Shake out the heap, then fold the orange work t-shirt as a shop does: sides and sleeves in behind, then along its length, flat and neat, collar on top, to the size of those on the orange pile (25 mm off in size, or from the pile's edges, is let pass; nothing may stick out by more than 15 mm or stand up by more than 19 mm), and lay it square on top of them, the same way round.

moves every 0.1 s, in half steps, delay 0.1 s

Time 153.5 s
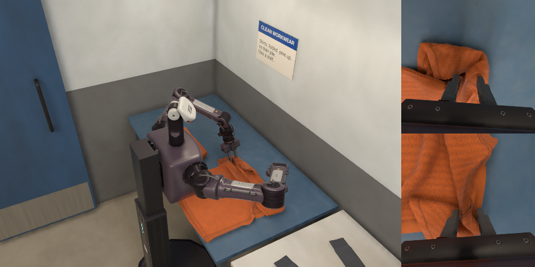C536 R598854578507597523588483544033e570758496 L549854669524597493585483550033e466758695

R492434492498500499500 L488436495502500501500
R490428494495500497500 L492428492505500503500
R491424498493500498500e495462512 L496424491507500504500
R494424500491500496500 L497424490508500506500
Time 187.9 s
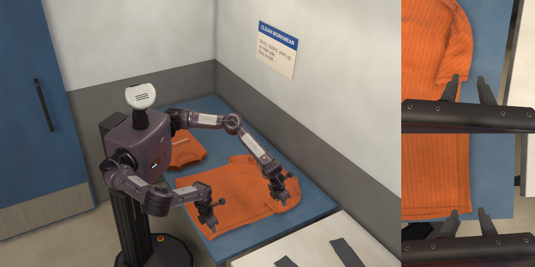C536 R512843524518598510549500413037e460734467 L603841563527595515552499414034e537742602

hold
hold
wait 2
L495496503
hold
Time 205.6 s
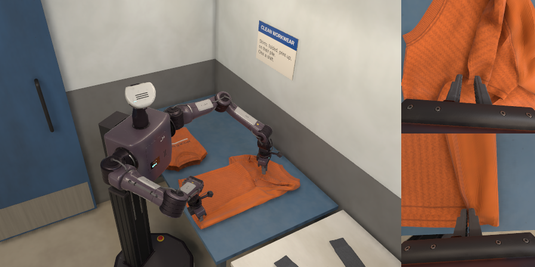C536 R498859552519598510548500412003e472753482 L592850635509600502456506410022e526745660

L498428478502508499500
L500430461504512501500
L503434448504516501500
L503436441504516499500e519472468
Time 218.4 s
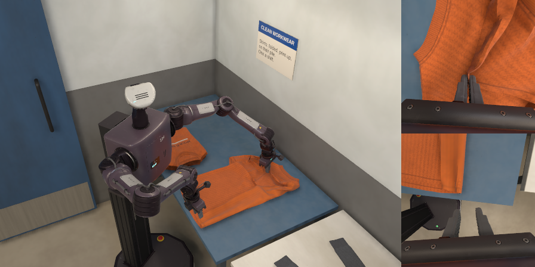C536 R496824529518598510563497422028e452728461 L599859643512599506435513425003e529749655

hold
hold
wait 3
L496486499
L496470499
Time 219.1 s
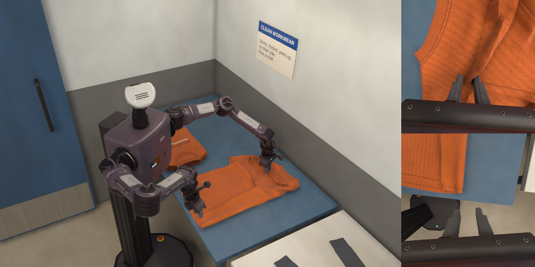C536 R496824529518598510563497422028e452728461 L599859643512599506435513425019e529749655

L498452501
L498438499
L492430486e495468512
L485428473500502500500
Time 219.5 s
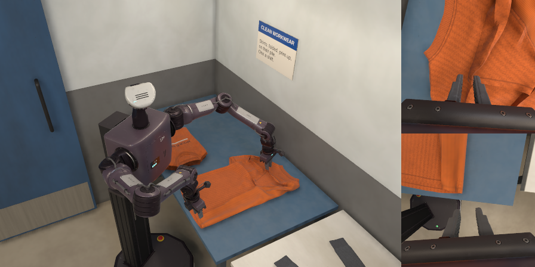C536 R496824529518598510563497422028e452728461 L599849643512599506435513425019e527745658

L481432458501504502500
L476438446501506502500
L475440443501506502500
L473440443501504502500
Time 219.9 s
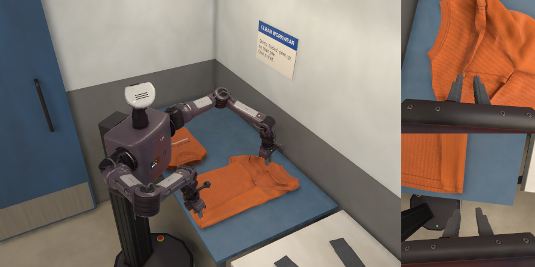C536 R496824529518598510563497422028e452728461 L596835634512599506433513427019e525739661

L472440441501504502500
L474438441501506502500
L475438443501506502500
L473440443501506502503e510470477
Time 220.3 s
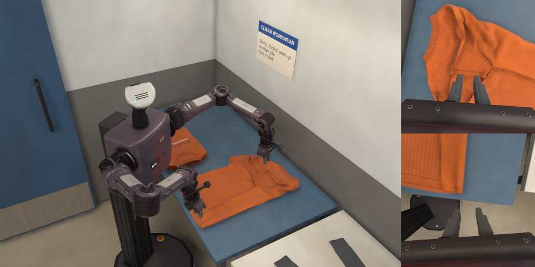C536 R496824529518598510563497422028e452728461 L590821621511599506430512429019e525736660

L472440441501506502500e511458470
L473440443501504502500e510454466
L473440443501504502500e507452465
L475440443501506502503e506450461
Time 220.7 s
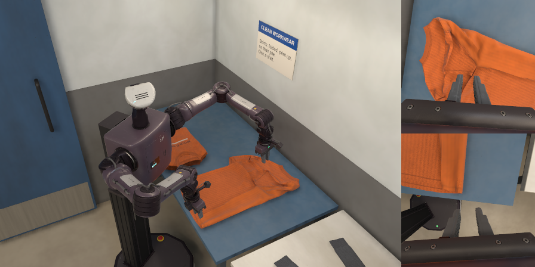C536 R496824529518598510563497422028e452728461 L585808609511599505427512432019e526727656

L475440443501506502500e503448458
L473440443501506502500e499442455
L476446448e497448457
L480452456500504500500e496456460
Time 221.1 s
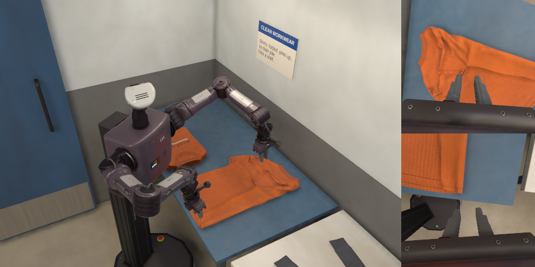C536 R496824529518598510563497422028e452728461 L580795596510599505424511436022e526716648

L483464467e496470470
L488476478e500484477
L493488489
hold
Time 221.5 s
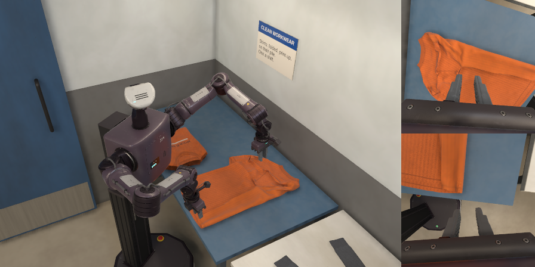C536 R496824529518598510563497422028e452728461 L577787588510599505423511437022e525709643

L496498499500502500500
hold
L496498499500500500500
B500499503
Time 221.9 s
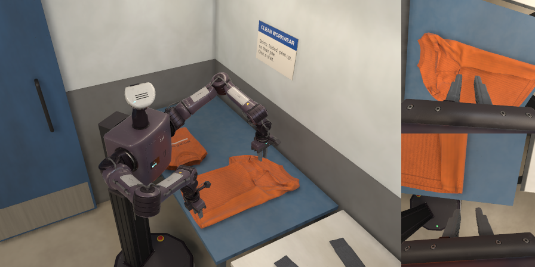C536 R496824529518598510563497422028e452728461 L577787588510599505422511438022e525708642

B500498508
B500497514
B500495520
B500494525
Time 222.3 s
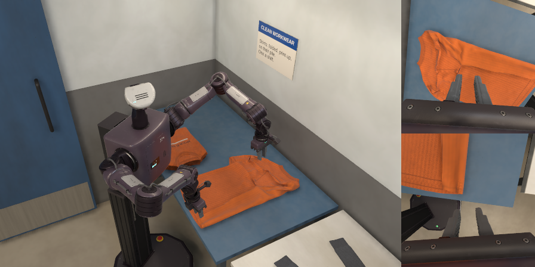C536 R497824530518598511564497424028e454728462 L576787591509599506424511436022e523708644

B500493531
B500491536
L498498501 B500490541
B500489546
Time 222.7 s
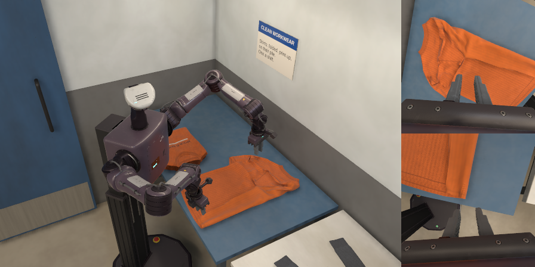C536 R499824535516598512571497430028e463728462 L573787602509599506430511429022e515708650

B500488551
B500487556
B500486560
B500484563
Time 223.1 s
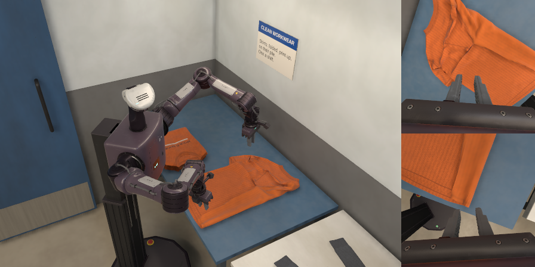C536 R503824543514598515581497442028e478728466 L564787621508599508442511419022e500708660

B500484566
B501483570
B501482574
B501482577
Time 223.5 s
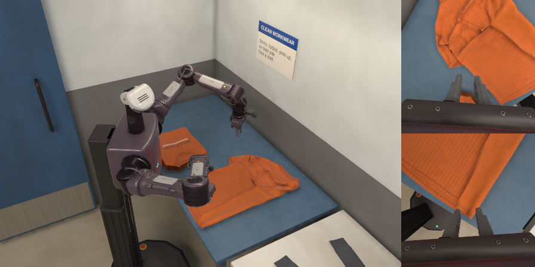C536 R505824554511598517592497460028e497728474 L549787643506599509460511409022e478708668

B500482578
B500481579
B501480581
B501480583
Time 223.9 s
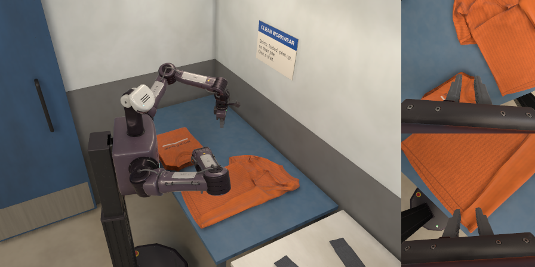C536 R505824568506598519599497483028e516728488 L526787665504599510483511402022e451708671

B501480583
B501480583
B501480584
B501480583
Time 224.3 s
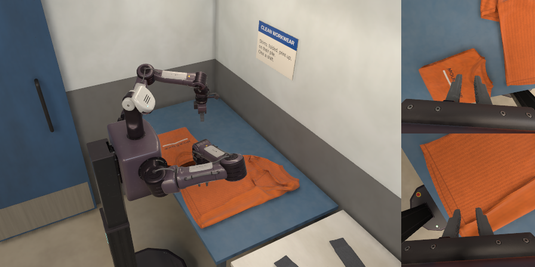C536 R501824581501598520600497509028e533728507 L497787681501599511509511401022e423708668

B501481582
B500481581
B500481579
B501481576
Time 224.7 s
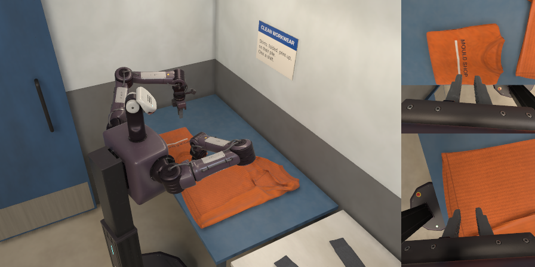C536 R493824594496598520594497534028e543728530 L464787689498599511534511407022e396708657

B501482574
B500483572
B500484568
B501485564
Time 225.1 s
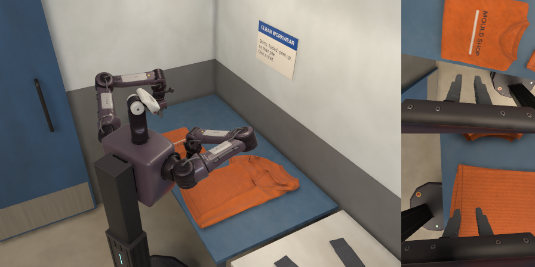C536 R486824602492598519585497553028e547728552 L437787689496599510553511416022e375708642

B501485561
B500486557
B500488553
B500489548
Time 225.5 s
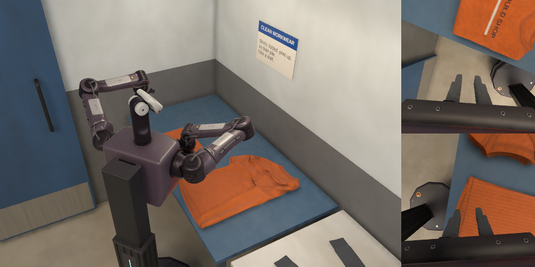C536 R475824609488598517571497570028e547728571 L409787683494599509570511429022e360708626

B500490543
B500491537
B500492532
B500493527
